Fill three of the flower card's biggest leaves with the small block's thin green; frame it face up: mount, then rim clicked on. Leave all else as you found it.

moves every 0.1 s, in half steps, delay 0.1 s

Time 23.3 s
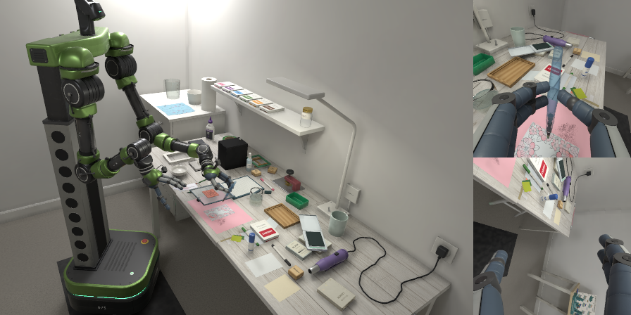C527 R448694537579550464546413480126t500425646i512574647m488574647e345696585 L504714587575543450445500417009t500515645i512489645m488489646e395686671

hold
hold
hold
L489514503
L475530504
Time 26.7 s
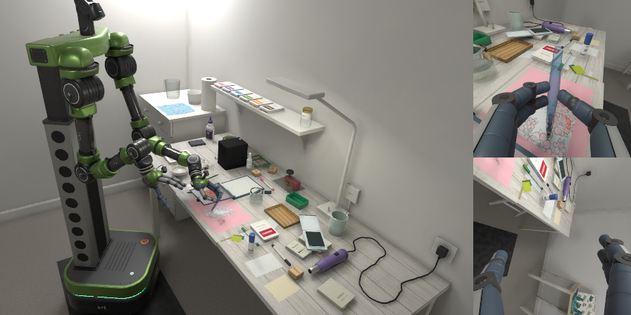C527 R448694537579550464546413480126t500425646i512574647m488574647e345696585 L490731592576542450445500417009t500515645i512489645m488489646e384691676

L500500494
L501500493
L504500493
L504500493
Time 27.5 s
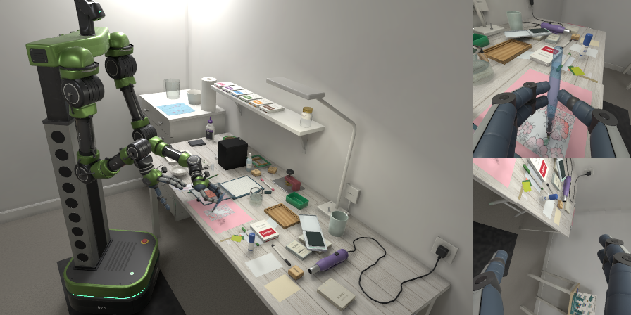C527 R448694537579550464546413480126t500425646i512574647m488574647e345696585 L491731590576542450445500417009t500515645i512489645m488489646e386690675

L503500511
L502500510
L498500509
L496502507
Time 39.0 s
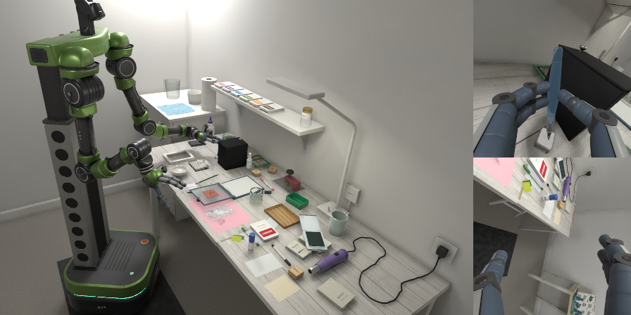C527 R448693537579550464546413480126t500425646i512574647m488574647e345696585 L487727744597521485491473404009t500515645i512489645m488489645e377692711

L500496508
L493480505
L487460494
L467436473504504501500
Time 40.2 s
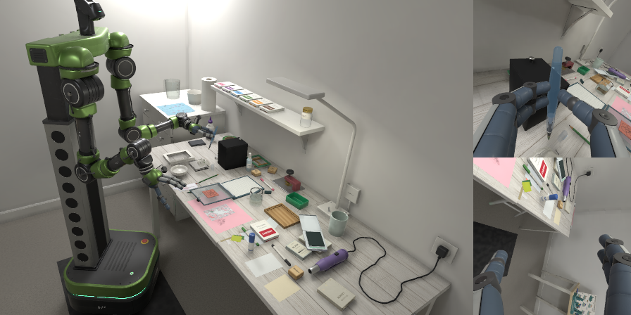C527 R448693537579550464546413480126t500425646i512574647m488574647e345696585 L476704716594526478483480403009t500515645i512489645m488489645e359696693

L503500457
hold
hold
hold
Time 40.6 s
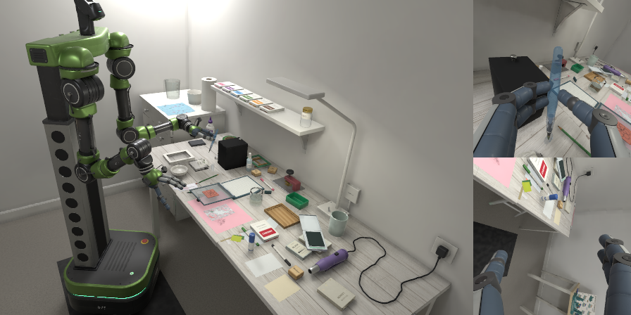C527 R448693537579550464546413480126t500425646i512574647m488574647e345696585 L477704708593527476481481404009t500515645i512489645m488489645e356696691

hold
L506500457503502500500
L512500412504506501500
L516500377506510503500
L516502372506510503500
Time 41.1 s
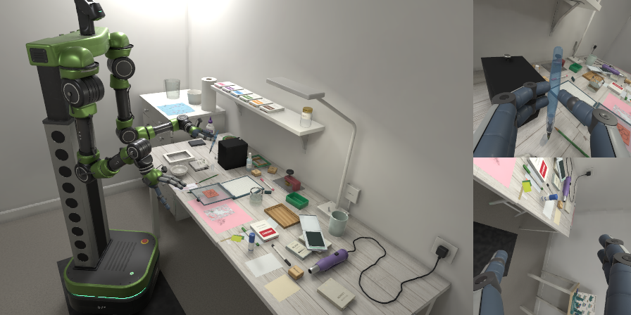C527 R448693537579550464546413480126t500425646i512574647m488574647e345696585 L478704702593527475480482404009t500515645i512489645m488489645e355696690

L517500370506510503500
L517502370506510503500
L517500370507510501500
L516500372504510501500
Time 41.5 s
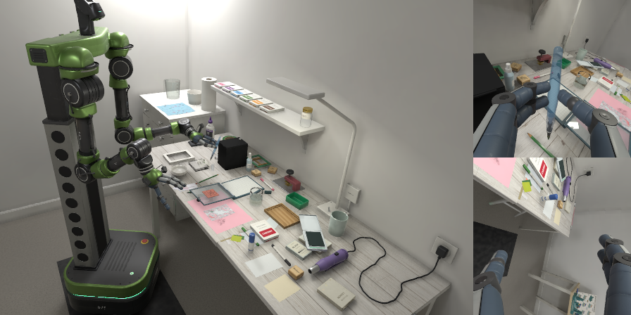C527 R448693537579550464546413480126t500425646i512574647m488574647e345696585 L481704682591530472475485404009t500515645i512489645m488489645e352696690

L516500372504510501500
L517500370506512503500
L519500372507512501500
L519500372507512501500
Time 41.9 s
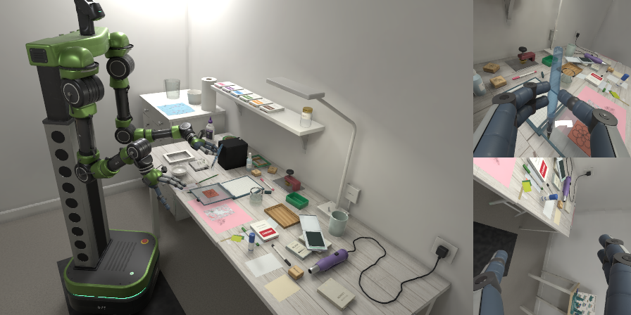C527 R448693537579550464546413480126t500425646i512574647m488574647e345696585 L485704659589532468470488405009t500515645i512489645m488489645e355696691

L519500372506510503500
L517500370506510503500
L517500370506510503500
L516500372506512503500
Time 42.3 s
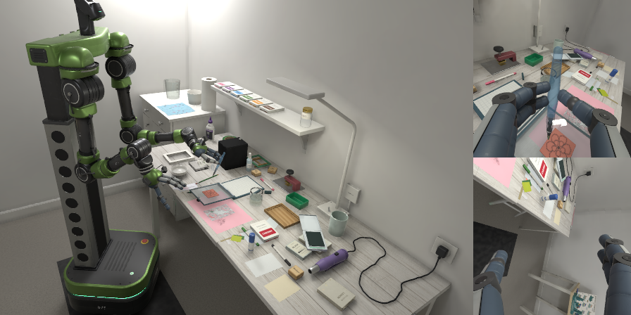C527 R448693537579550464546413480126t500425646i512574647m488574647e345696585 L489704633586535463464492407009t500515645i512489645m488489645e364696690

L517498373506512503500
L517500373504510501500
L522504374504510501500
L527512377506512503500
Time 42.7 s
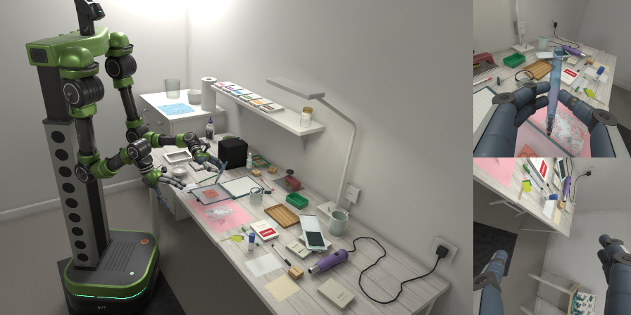C527 R448693537579550464546413480126t500425646i512574647m488574647e345696585 L493704610583537459458495409009t500515645i512489645m488489645e375694683

L541528389509514502500
L555548409509514502500
L566568444506514503500
L571578478504512501500
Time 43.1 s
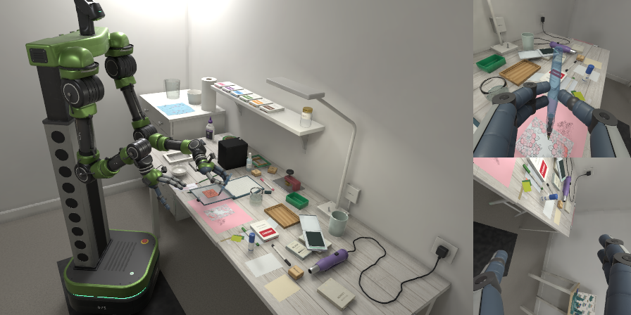C527 R448694537579550464546413480126t500425646i512574647m488574647e345696585 L500708590580540455451498413009t500515645i512489645m488489645e389689673

L561570504504510501500
L545554513503508500500
L523532513
hold
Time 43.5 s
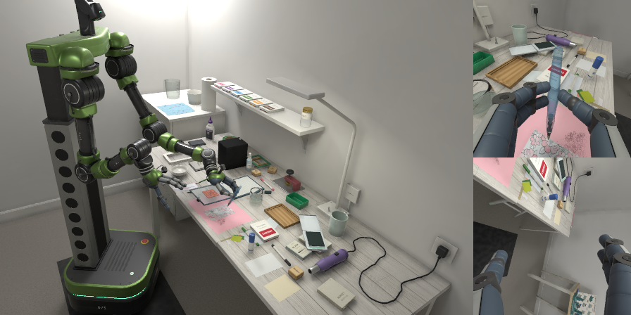C527 R449694537579550464546413480126t500425646i512574647m488574647e345696585 L511721587576542451446500416009t500515645i512489645m488489645e402681668

hold
L499500501
hold
hold
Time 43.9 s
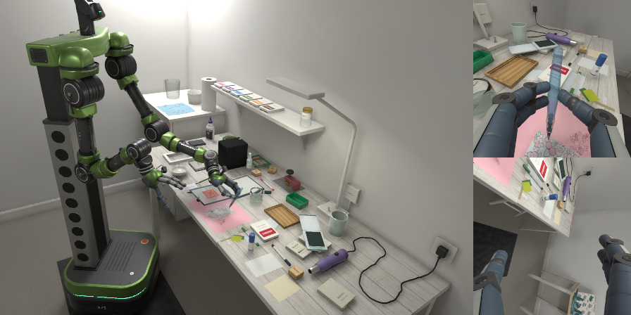C527 R448693537579550464546413480126t500425646i512574647m488574647e345696585 L512722588576542450445500417009t500515645i512489645m488489645e404680668

hold
hold
L500500503
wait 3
L493514505
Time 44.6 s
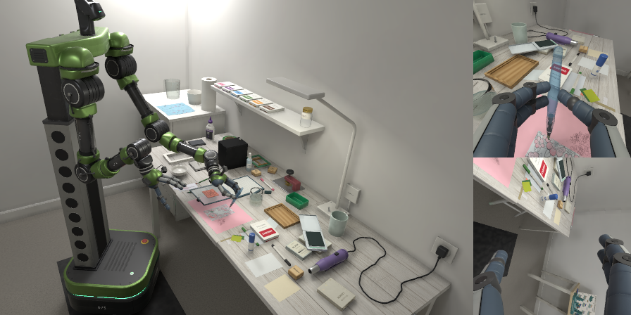C527 R448694537579550464546413480126t500425646i512574647m488574647e345696585 L512722588576542450445500416009t500515645i512489645m488489645e404680668

L488528508
L484540509
L484542509
L484536509501500501500
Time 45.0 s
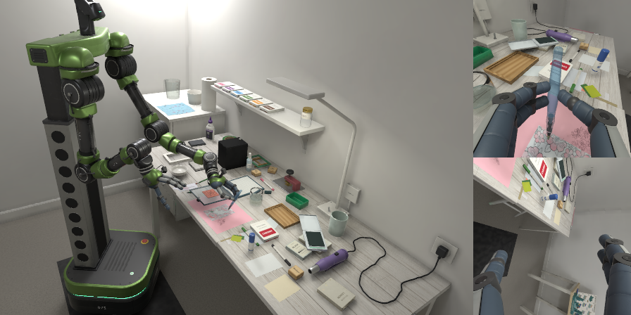C527 R448694537579550464546413480126t500425646i512574647m488574647e345696585 L511726589576542450445500416009t500515645i512489645m488489645e403681668

L486528509
L490516508
L495508506
L496502504
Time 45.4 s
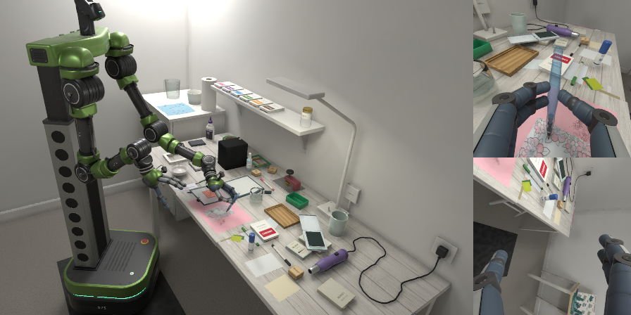C527 R448694537579550464546413480126t500425646i512574647m488574647e345696585 L509732590576543450445501417009t500515645i512489645m488489645e402681669

L496500502
L496500499
L497500495
L500500494
